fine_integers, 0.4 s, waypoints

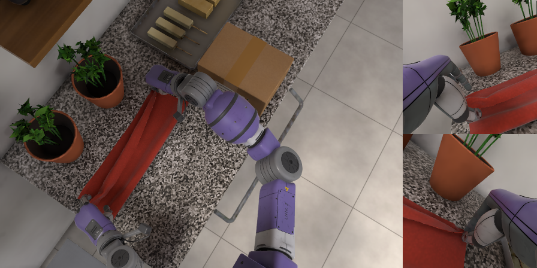R 618 -507 21, 26 -4 -97, 97 0 26, 0, tips 15 38 124, 17 52 126, 6 44 65, -10 41 58. L 552 -140 44, 40 -28 -87, -91 -3 -41, 24, tips 15 -19 125, 15 -75 126, 6 -43 74, -10 -40 66. Camera 264 -212 1023, 15 -24 -96, -84 -54 0
61838,-50692,2064,20661,20629,2325,0,1504,3784,12448,1650,5162,12563,632,4379,6542,-1008,4080,5799,55199,-14045,4411,-20517,21159,-7507,2444,1491,-1946,12464,1522,-7452,12574,632,-4329,7411,-1018,-3986,6557

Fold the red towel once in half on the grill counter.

61365,-50632,3755,20661,20627,2325,47,1615,5269,11938,1837,3886,12080,632,4429,6340,-1009,4212,5641,55194,-14040,4432,-20518,21157,-7508,2439,1501,-1928,12455,1515,-7426,12574,626,-4318,7424,-1021,-4018,6559
